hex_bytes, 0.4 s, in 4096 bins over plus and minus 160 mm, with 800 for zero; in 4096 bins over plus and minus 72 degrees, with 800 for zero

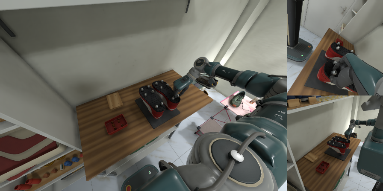R 228 484 419, -1 100 0, -94 -1 -34, 10, tips 14 30 124, 16 63 126, 6 45 62, -10 43 56, -22 42 51. Base. Head -30 49. Camera 675, 0 76 65, 100 0 0

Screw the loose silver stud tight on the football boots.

7F78057FF80D8072C6D9C8087EB8007F28178008007EF86F8027E88428097EB83B800800800800800
